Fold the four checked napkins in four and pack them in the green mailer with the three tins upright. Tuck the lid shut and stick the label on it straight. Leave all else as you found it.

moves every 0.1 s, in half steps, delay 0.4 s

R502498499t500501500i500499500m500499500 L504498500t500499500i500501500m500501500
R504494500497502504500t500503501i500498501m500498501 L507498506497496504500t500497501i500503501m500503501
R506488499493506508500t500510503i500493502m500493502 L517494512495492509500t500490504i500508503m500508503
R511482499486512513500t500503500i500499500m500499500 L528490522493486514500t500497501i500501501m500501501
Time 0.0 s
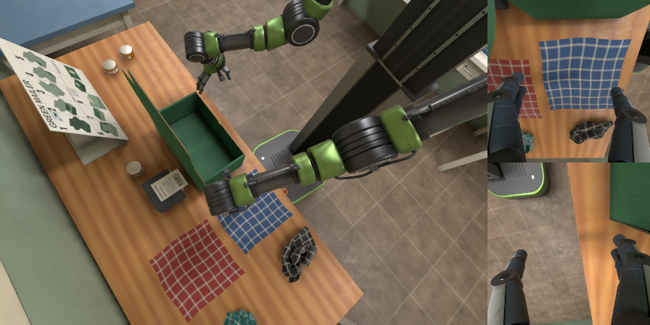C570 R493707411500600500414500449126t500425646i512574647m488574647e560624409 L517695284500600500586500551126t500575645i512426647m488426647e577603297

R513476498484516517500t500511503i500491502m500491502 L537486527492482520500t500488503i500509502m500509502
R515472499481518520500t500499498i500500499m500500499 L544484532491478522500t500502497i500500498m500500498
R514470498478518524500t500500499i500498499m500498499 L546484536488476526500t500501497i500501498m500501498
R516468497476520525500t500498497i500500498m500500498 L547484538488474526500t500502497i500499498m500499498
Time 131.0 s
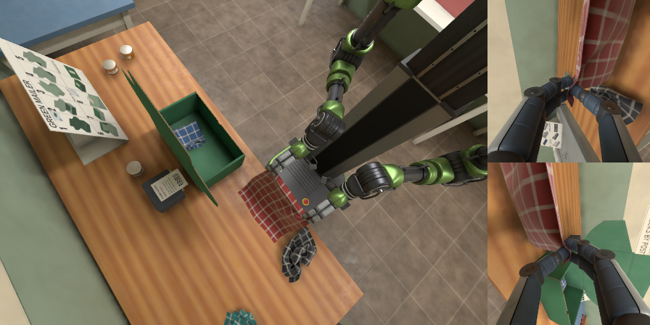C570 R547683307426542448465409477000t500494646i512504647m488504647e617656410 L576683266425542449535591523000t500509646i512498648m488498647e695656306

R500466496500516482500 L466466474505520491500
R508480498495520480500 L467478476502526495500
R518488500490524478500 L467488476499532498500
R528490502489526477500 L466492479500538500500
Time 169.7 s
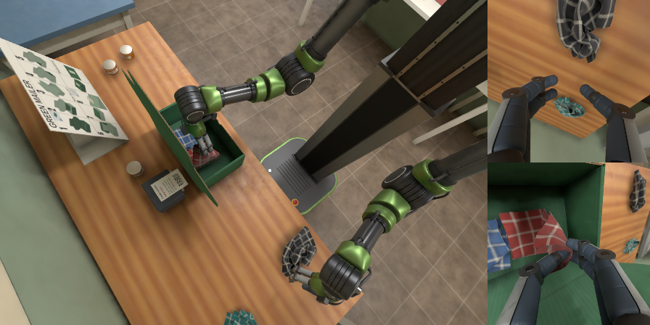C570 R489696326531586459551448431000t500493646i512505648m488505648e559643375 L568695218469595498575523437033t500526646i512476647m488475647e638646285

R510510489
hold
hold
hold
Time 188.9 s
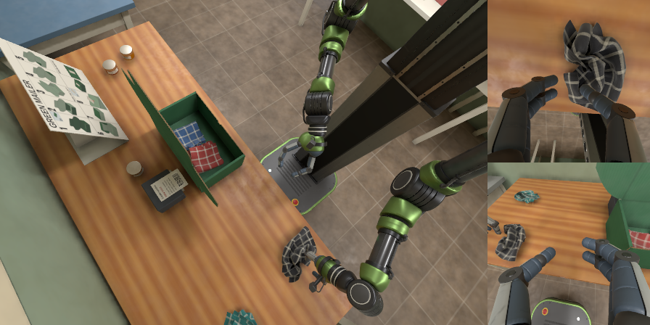C570 R561682308444556440424494565040t500471645i512528646m488528646e604636435 L589718227500600500440500580033t500526646i512475647m488475647e646647284

L504524503
L504512503
hold
hold
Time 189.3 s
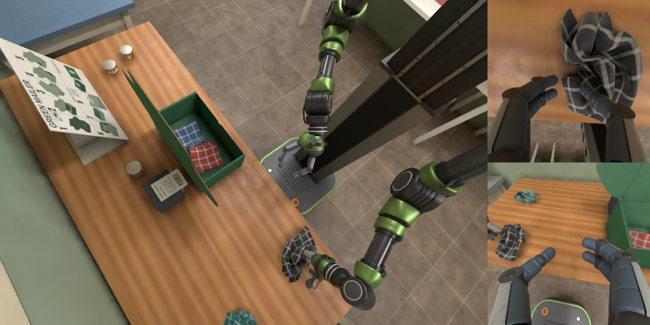C570 R561682308444556440424493565040t500471645i512528646m488528646e604636435 L589726228500600500440500580033t500526646i512475647m488475647e645647284

L501500502t500498500i500501500m500501500
Li500502500m500502500
Lt500496500i500504500m500504500
L499498503t500495499i500504499m500504499
Lt500498500i500503500m500503500
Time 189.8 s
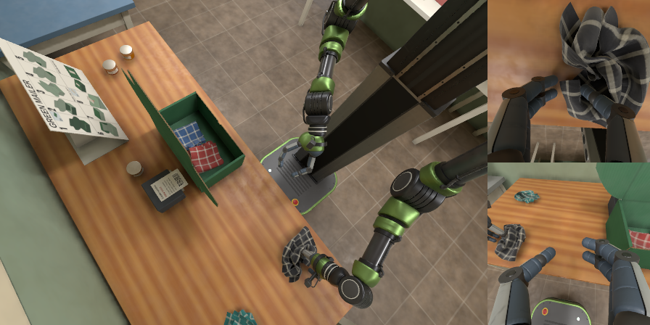C570 R561682308444556440424493565040t500471645i512528646m488528646e604636435 L590727228500600500440500580032t500525646i512476647m488476647e645647283

Li500501500
hold
Lt500498499i500502499m500501499
L502500504t500492497i500506498m500505498
Lt500497499i500502499m500502499
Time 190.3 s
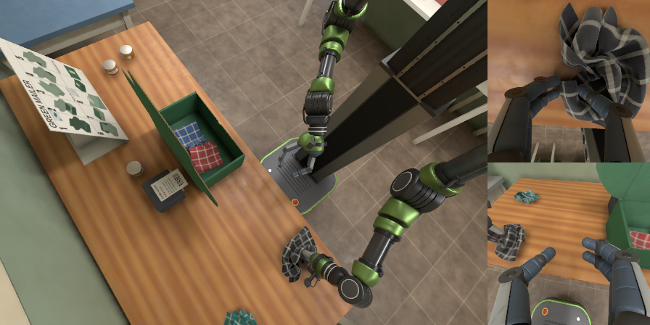C570 R561682308444556440424493565040t500471645i512528646m488528646e604636435 L589727228500600500440500580025t500521646i512480647m488480647e645647283

Lt500493498i500505499m500505499
Lt500490497i500508498m500509498
Lt500489496i500509498
Lt500490496i500509497m500509497
L501498502t500494498m500506498
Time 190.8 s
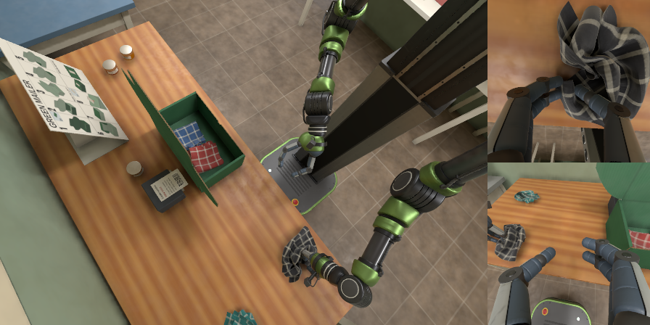C570 R561682308444556440424493565040t500471645i512528646m488528646e604636435 L589728229500600500440500580017t500517644i512483645m488483645e645647284

Lt500495499i500505499m500506499
Li500505499
Lt500495499m500505499
L499498503t500494498i500506498m500506498
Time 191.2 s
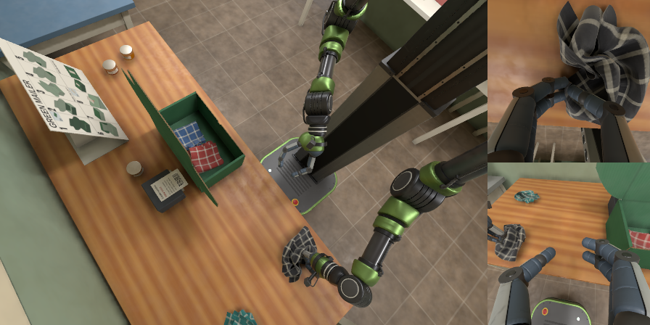C570 R561682308444556440424493565040t500471645i512528646m488528646e604636435 L589728229500600500440500580000t500505640i512492643m488492643e645647284

Li500506498m500507498
Lt500493497
Li500507498
Lm500507497
Lt500492497m500508497
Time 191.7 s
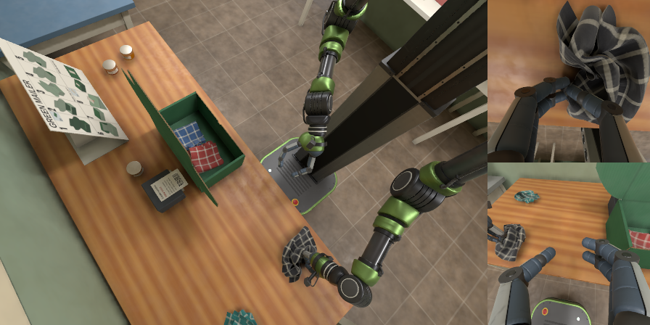C570 R561682308444556440424493565040t500471645i512528646m488528646e604636435 L589727229500600500440500580000t500505641i512493644m488493644e645647284

hold
Li500507497
hold
Lt500491496i500508497
Lm500509496
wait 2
L501482502499500503500
L499462503498500505500
L497440504498500510500
L495428504499500512500
L494422507500500513500
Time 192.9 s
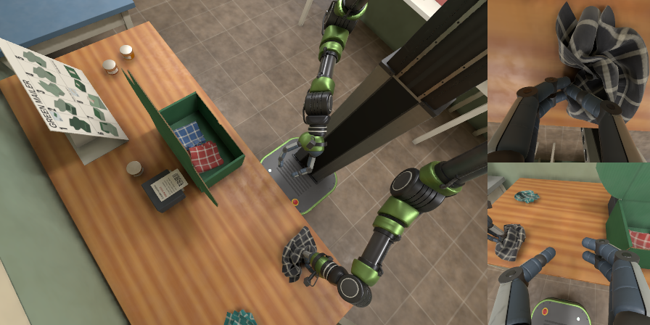C570 R561682308444556440424493565040t500471645i512528646m488528646e604636435 L589727229500600500440500580000t500505642i512494645m488493645e645647284

L493418508500500513500
L489414510497500512500
L484412512497500512500
L475408516497500512500
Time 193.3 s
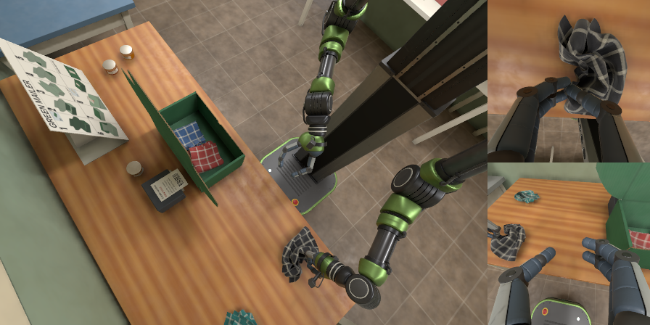C570 R561682308444556440424493565040t500471645i512528646m488528646e604636435 L588716229494600499440497580000t500505642i512494645m488493645e648648288

L467404520498500514500
L460398523498500514500
L453394527496500515500
L447390529496500515500
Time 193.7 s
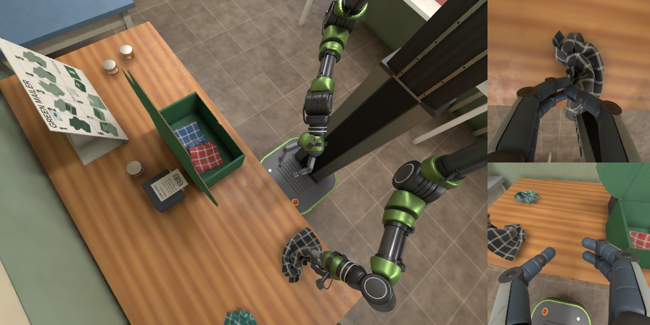C570 R561682308443556440424493565040t500471645i512528646m488528646e604636435 L585702231486599498441494580000t500505642i512494645m488493645e650648291

L445390533496500515500
L441388535498500514500
L439390535498500514500
L439394535498500514500
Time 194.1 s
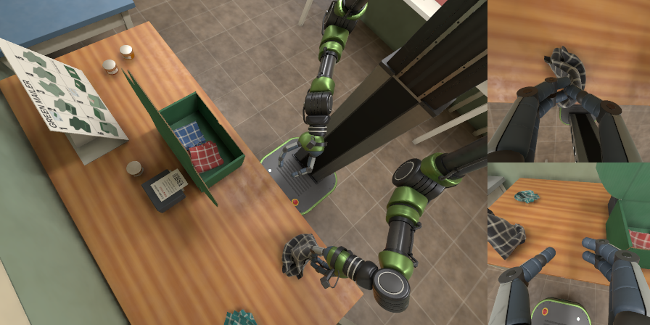C570 R561682308443556440424493565040t500471645i512528646m488528646e604636435 L577685235478598495441491580000t500505642i512494645m488493645e650648292

L440398533498500514500
L442404532497500512500
L447410532497500512500
L452418529497500512500
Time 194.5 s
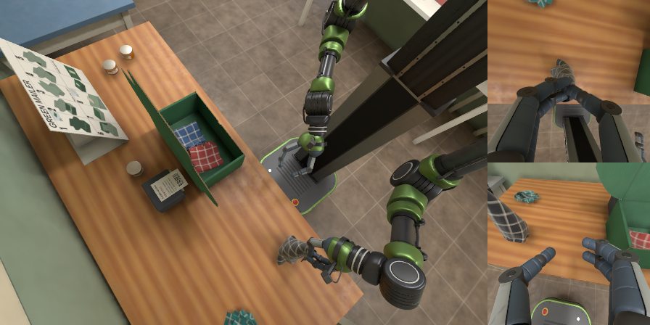C570 R561682308443556440424493565040t500471645i512528646m488528646e604636435 L567666241471595494442488580000t500505642i512494645m488493645e646648290

L457428527498502510500
L464438522498502510500
L473450517
L483468510
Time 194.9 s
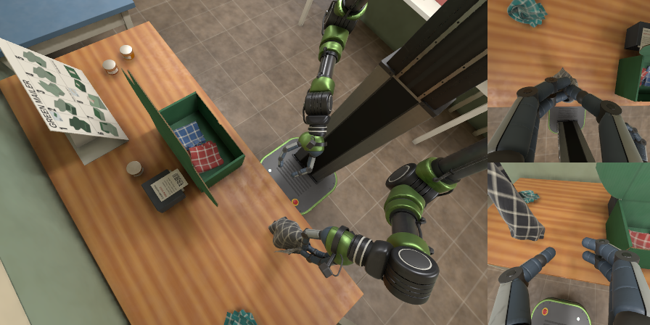C570 R561682308444556440424493565040t500471645i512528646m488528646e604636435 L557651246464593492443485581000t500505642i512494645m488493645e641647287

hold
hold
hold
hold
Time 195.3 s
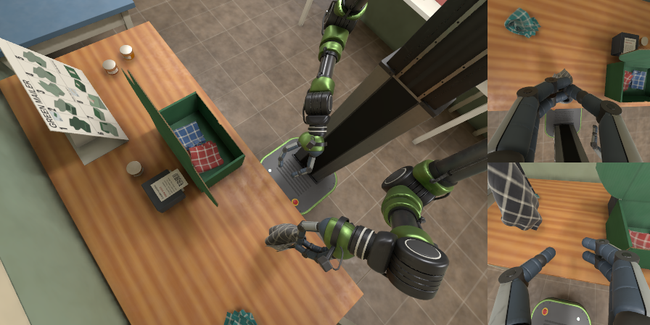C570 R561682308444556440424494565040t500471645i512528646m488528646e604636435 L552642248461591491444483581000t500505642i512494645m488493645e637645284

hold
hold
hold
hold
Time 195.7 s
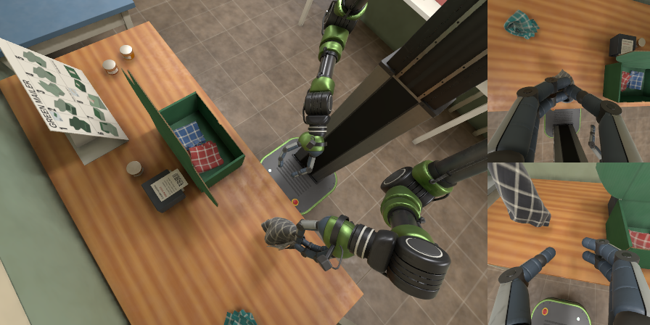C570 R561682308444556440424493565040t500471645i512528646m488528646e604636435 L551642249460591491444483581000t500505642i512494645m488493645e636645284

hold
hold
hold
hold
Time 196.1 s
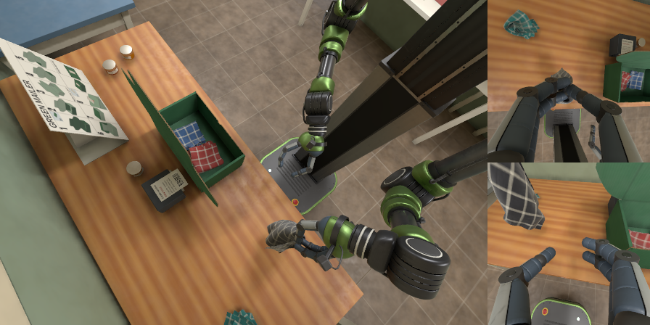C570 R561682308444556440424494565040t500471645i512528646m488528646e604636435 L551642249460591492444483581000t500505642i512494645m488493645e636645284

hold
hold
hold
hold
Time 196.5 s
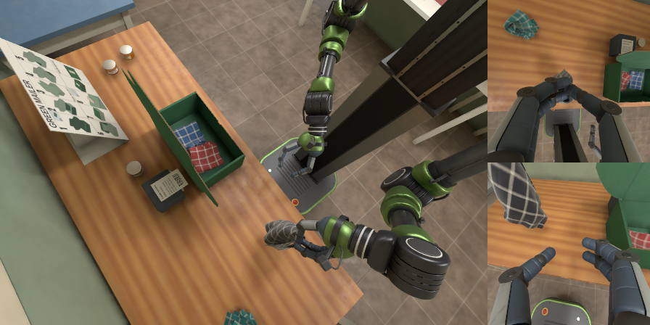C570 R561682308444556440424494565040t500471645i512528646m488528646e604636435 L551642249460591492444483581000t500505642i512494645m488493645e636645284

hold
hold
hold
hold
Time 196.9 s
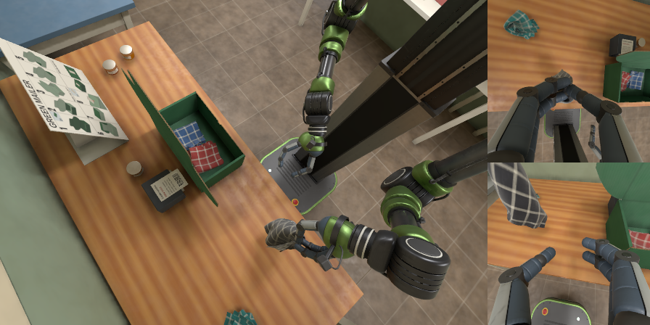C570 R561682308444556440424494565040t500471645i512528646m488528646e604636435 L551642249460591492444483581000t500505642i512494645m488493645e636645284

hold
hold
hold
hold
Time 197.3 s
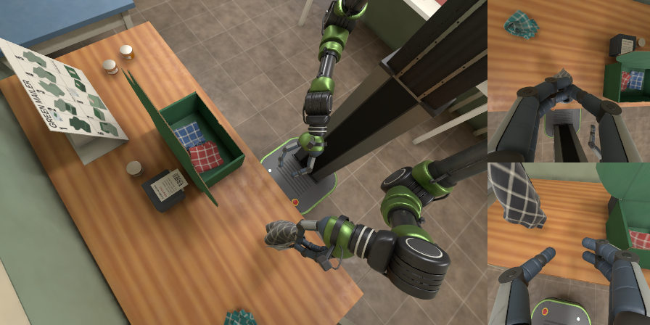C570 R561682308444556440424494565040t500471645i512528646m488528646e604636435 L551642249460591492444483581000t500505642i512494645m488493645e636645284

hold
hold
hold
hold
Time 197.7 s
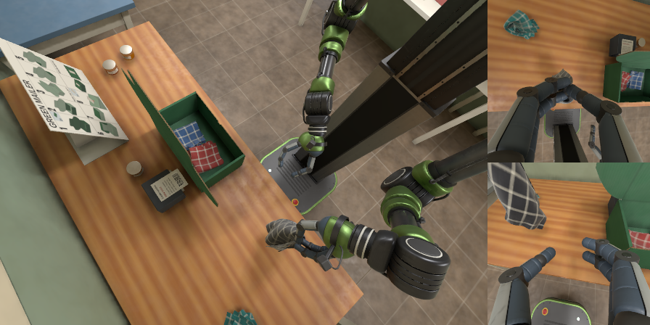C570 R561682308444556440424494565040t500471645i512528646m488528646e604636435 L551642249460591492444483581000t500505642i512494645m488493645e636645284

hold
hold
hold
hold
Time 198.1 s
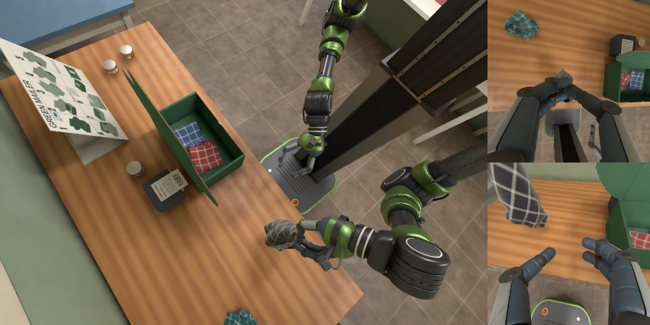C570 R561682308444556440424494565040t500471645i512528646m488528646e604636435 L551642249460591492444483581000t500505642i512494645m488493645e636645284

hold
hold
hold
R500502496498494501500 L507498501494502501500
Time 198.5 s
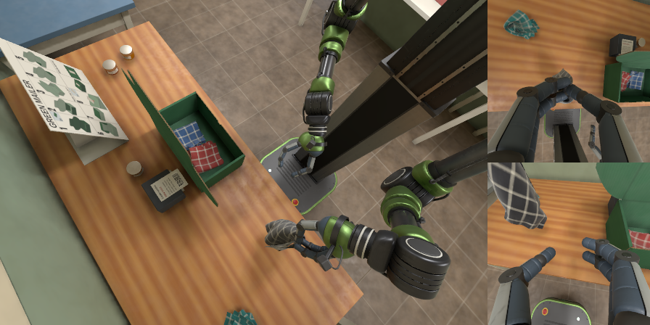C570 R561682308444556440424494565040t500471645i512528646m488528646e604636435 L551642249460591492444483581000t500505642i512494645m488493645e636645284

R498506487497488499500 L513498498487506502500
R499510479496482500500 L518498496481510502500
R498510472494478501500 L522498494477514502500
R497510466491476500500 L523500493474516501500
R495512462491474500500 L525500492470516501500
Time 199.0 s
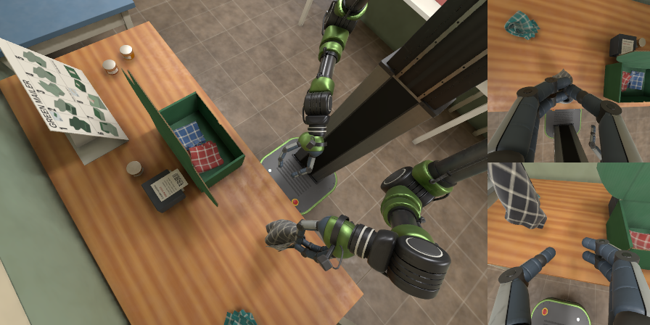C570 R561682307445556438423494563040t500471645i512528646m488528646e605636434 L552642248460591489445485582000t500505642i512494645m488493645e637645284

R495514461491470500500 L528500493467518500500
R494514459491468500500 L530498493465518501500
R493516457491466500500 L531500492465520501500
R495516456491466500500 L531500492463520502500
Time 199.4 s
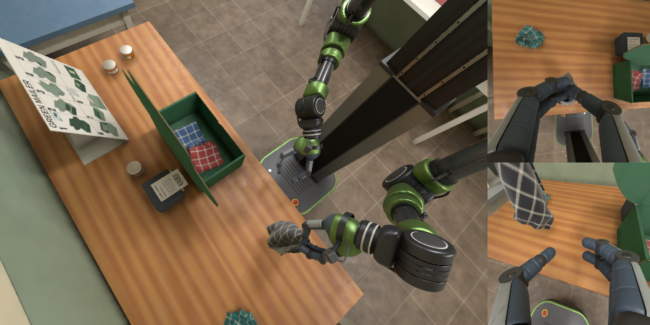C570 R560684302454553429415496553040t500471645i512528646m488528646e609639427 L555642247458588480452497588000t500505642i512494645m488493645e639646286

R494516454491464500500 L533500491462520500500
R494516454491464500500 L533500491461520501500
R493516452488464499500 L533500491461522501500
R493518452490464498500 L532500489461522501500
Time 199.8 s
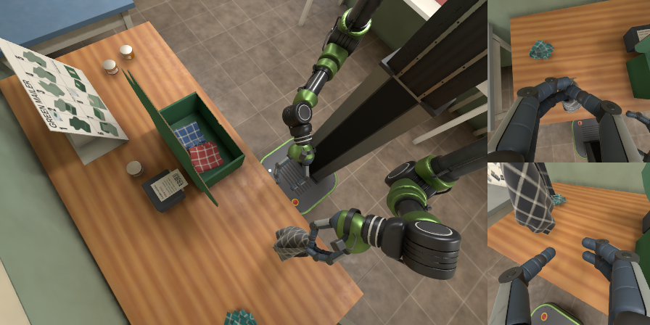C570 R559687294468550419407498536040t500471645i512528646m488528646e608643416 L560642245454583468462515591000t500505642i512494645m488493645e643647290

R491518453491464500500 L532500489462522500500
R492516455491466500500 L533500491463520502500
R493516457491466500500 L531502492465520501500
R494514459491468500500 L530500493465518501500
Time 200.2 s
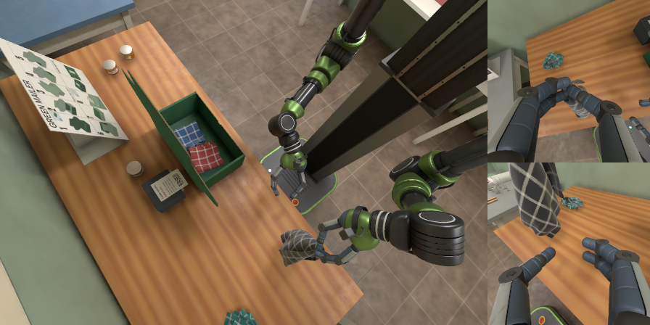C570 R558690286486544412401500516040t500471645i512528646m488528646e602647404 L565642243449574456473535590000t500505642i512494645m488493645e649649295

R495514461491470500500 L527500492467516500500
R494512463494474501500 L525500492470516501500
R495512467494476501500 L523502493474514501500
R495510471496478500500 L522500494477512502500
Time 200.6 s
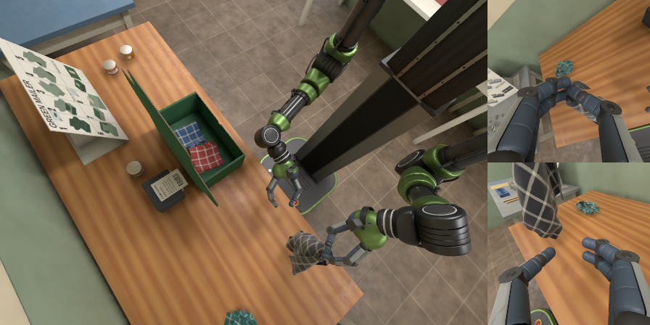C570 R557693279504540408400501496040t500471645i512528646m488528646e592649392 L570642241442563448483553583000t500505642i512494645m488493645e656649301

R498508477496482500500 L518500496480510500500
R498504481496486500500 L515500495485508501500
R499502489497490499500 L510500498489506501500
hold
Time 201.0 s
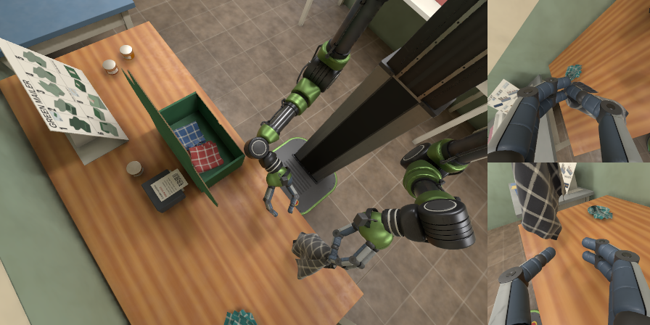C570 R557695273517536408402500482040t500471645i512528646m488528646e584648382 L573642239437554444490566575000t500505642i512494645m488493645e662649306

R500500500500498500500
R501500502
hold
hold
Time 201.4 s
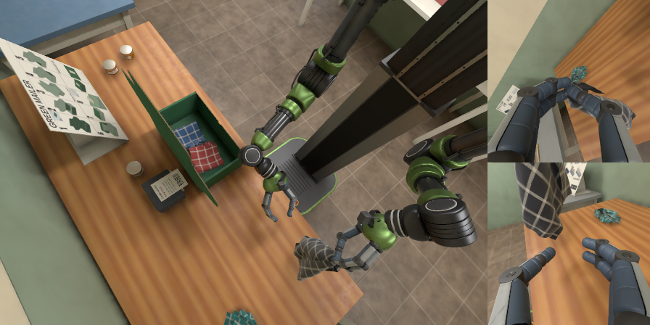C570 R556696270524534409403500475040t500471645i512528646m488528646e580648378 L575642238435550443492571570000t500505642i512494645m488493645e664648309

hold
L501498502
R501500502
R501502502
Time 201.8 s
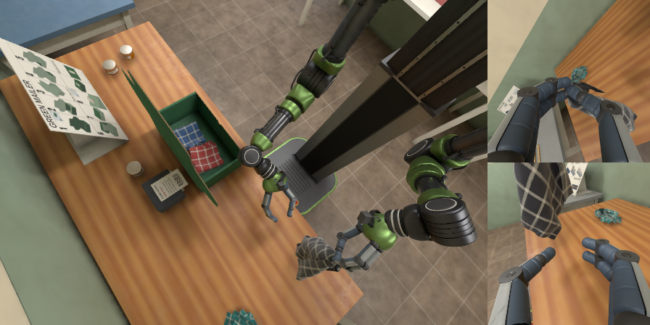C570 R556696270524534409403500475040t500471645i512528646m488528646e580648378 L575642238435550443492571570000t500505642i512494645m488493645e665648309

hold
R501500502
hold
hold
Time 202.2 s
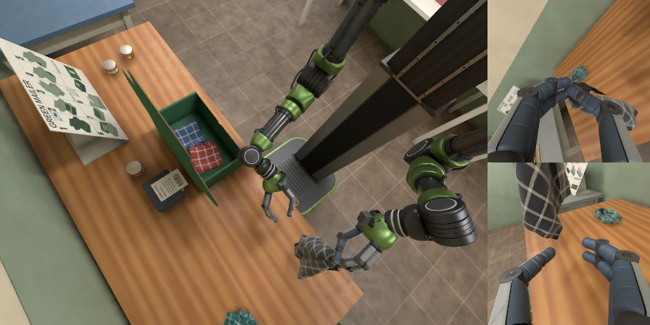C570 R556696270524534409403500475040t500471645i512528646m488528646e580648377 L575642238435550443492571570000t500505642i512494645m488493645e665648309

hold
hold
hold
hold
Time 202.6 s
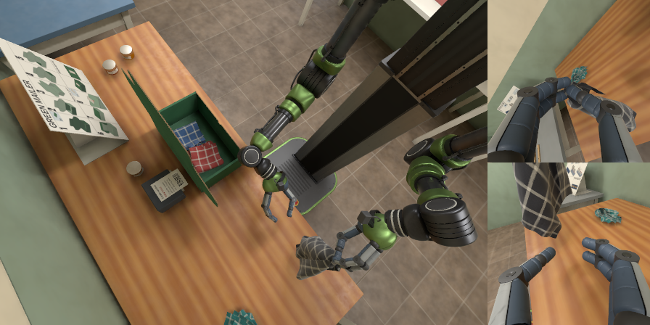C570 R556696270524534409403500475040t500471645i512528646m488528646e580648377 L575642238435550443492571570000t500505642i512494645m488493645e665648309

hold
R507494492498504501500t500501500i500499500m500499500
R513490481496508500500t500503500i500498500m500498500
R519484471491514500500t500502500
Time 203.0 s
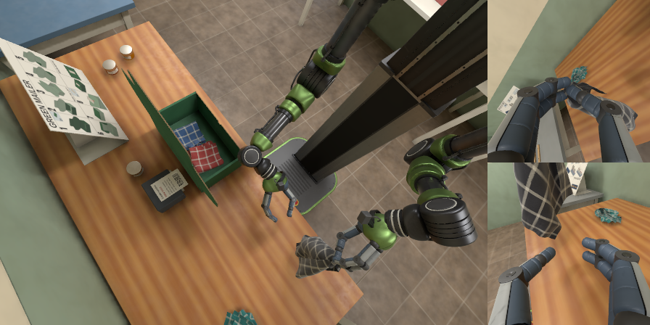C570 R556696270524534409403500475040t500471645i512528646m488528646e580648377 L575642238435550443492571570000t500505642i512494645m488493645e665648309

R522480463488518499500t500502500i500498500
R527478459488520499500i500498500m500498500
R529476453486520498500t500502500m500499500
R530476451486520498500i500498500m500498500
R530476451486520498500t500502500m500499500
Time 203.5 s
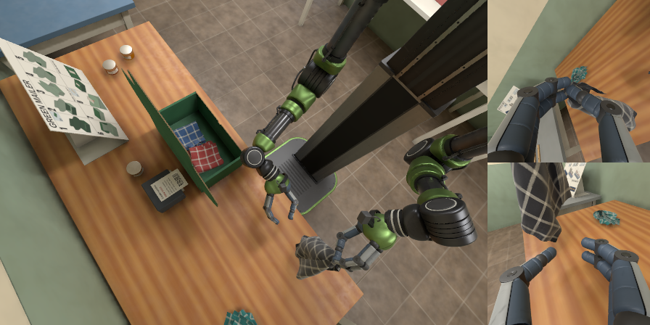C570 R558695267519532407402499480037t500473645i512527646m488527646e582648379 L575642238435550443492571570000t500505642i512494645m488493645e665648309

R527478450488520499500t500505499i500496499m500496500
R526482452488518499500t500499500i500500501m500501500
R522484454491514500500t500503500i500498500m500498500
R520488457t500500501m500498501
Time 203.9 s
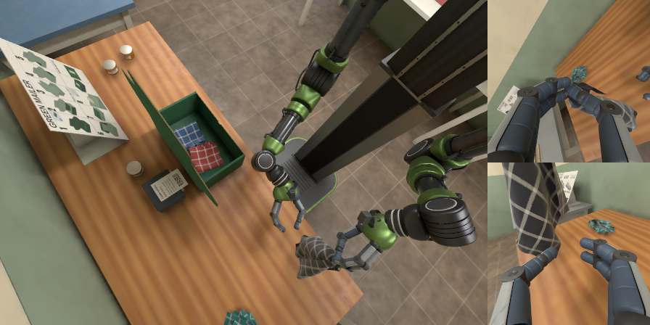C570 R562691258508524403400499491033t500475645i512525646m488525646e584648379 L575642238435550443492571570000t500505642i512494645m488493645e665648309

R513492458496504500500t500502500m500498500
R508496461m500498500
R504498461t500503500i500498500
R500498462t500499500i500501500m500501500
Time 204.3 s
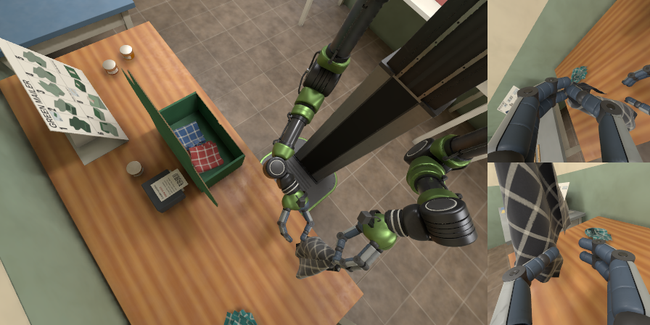C570 R566688250499519402400500501029t500477645i512523647m488524646e585648378 L575642238435550443492571570000t500505642i512494645m488493645e664648309

R498498468t500502500i500498500m500498500
R499498474t500499500i500500501m500499500
R499498485i500499500m500499500
hold
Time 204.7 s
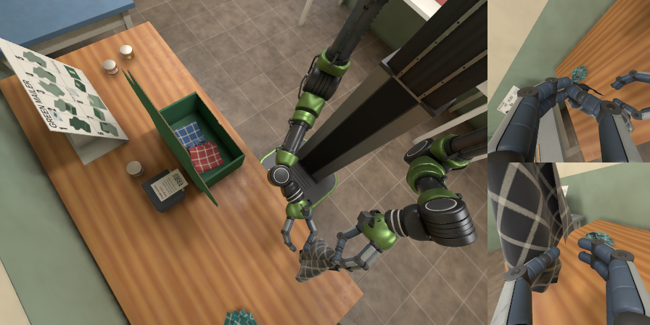C570 R567687243498517401400500502026t500479645i512521646m488522646e583647372 L575642238435550443492571570000t500505642i512494645m488493645e664648309

hold
hold
hold
hold
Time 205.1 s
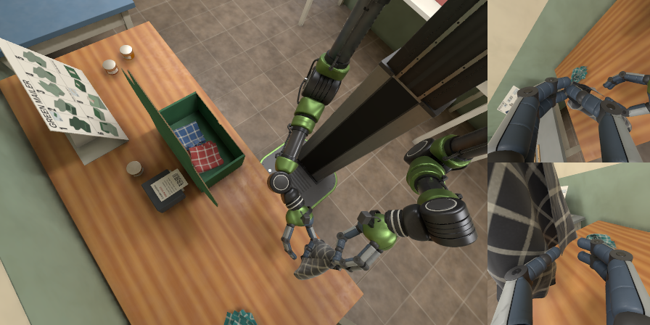C570 R567687239498517402400500502026t500478645i512521647m488521646e581646368 L575642238435550443492571570000t500505642i512494645m488493645e665648309

hold
hold
hold
hold
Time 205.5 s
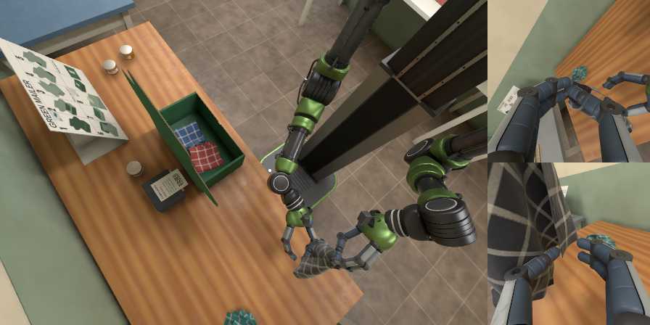C570 R567687238498517402400500502026t500478645i512521646m488521646e581646368 L575642238435550443492571570000t500505642i512494645m488493645e665648309

hold
hold
hold
R502498499
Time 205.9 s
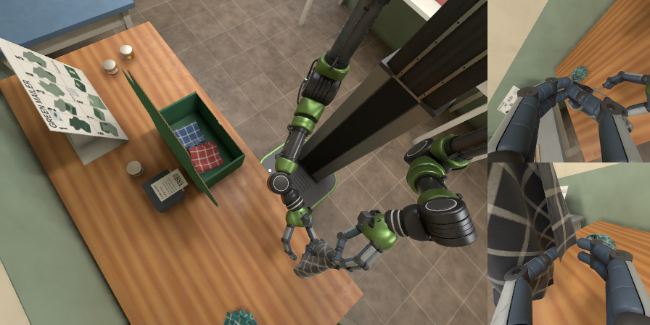C570 R567687238498517402400500502026t500478645i512521646m488521646e581646368 L575642238435550443492571570000t500505642i512494645m488493645e665648309

R504498494t500503499i500497499m500498499
R505498491t500502500i500498500m500498500
R505498491
R506500493t500501501i500498501
R506500495t500501500i500499500
Rt500504499i500496499m500497499
R507498501t500505500i500495500m500496500
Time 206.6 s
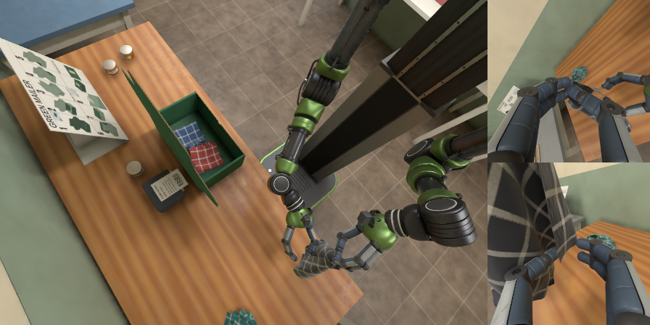C570 R567687237498517401400500502022t500480645i512519646m488519646e581646367 L575642238435550443492571570000t500505642i512494645m488493645e665648309

R507498501
R508498503t500503501i500496501m500497501
Rt500504500i500496500m500496500
Rm500496500
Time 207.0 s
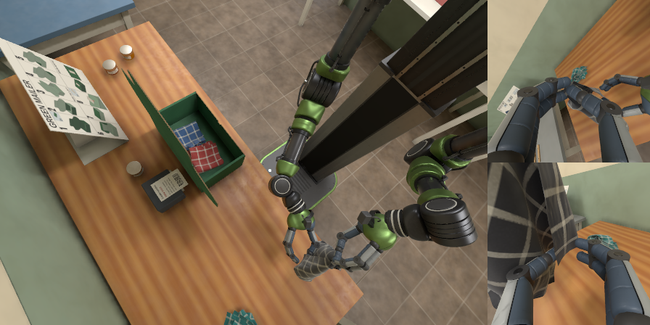C570 R568687236498517402400500502018t500482645i512517646m488518646e581646366 L575642238435550443492571570000t500505642i512494645m488493645e665648309

Rm500498499
Rt500505498i500495498m500497499
Rt500508497i500493498m500495498
R503498501i500494498
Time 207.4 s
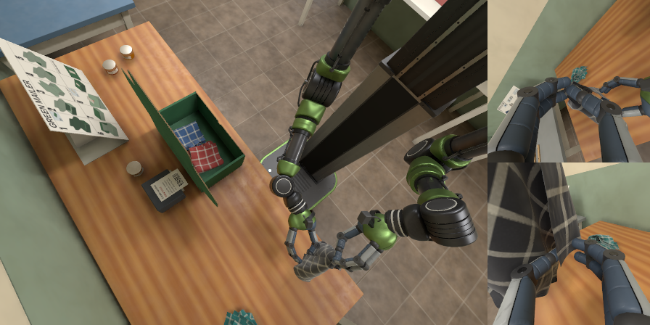C570 R569687236498517402400500502009t500487645i512512647m488514646e581646367 L575642238435550443492571570000t500505642i512494645m488493645e665648309

Rm500496499
Rt500503499i500497499m500497499
hold
Rt500503499i500496499
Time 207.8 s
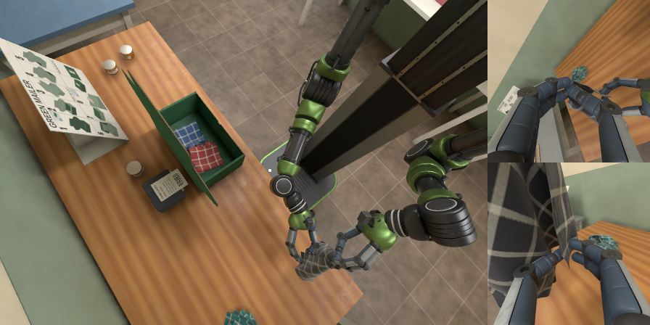C570 R569687236498517402400500502000t500493643i512507645m488510645e581646367 L575642238435550443492571570000t500505642i512494645m488493645e665648309

hold
hold
Rt500504499m500497500
hold
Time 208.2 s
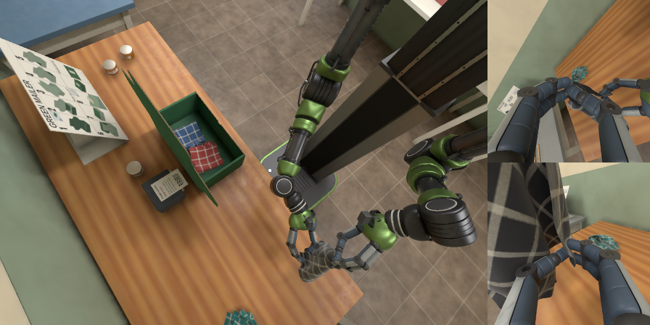C570 R569687236498517402400500502000t500494643i512506645m488508645e581646367 L575642238435550443492571570000t500505642i512494645m488493645e665648309

hold
Rt500504498i500495498m500497499
Rt500505498
R500498504
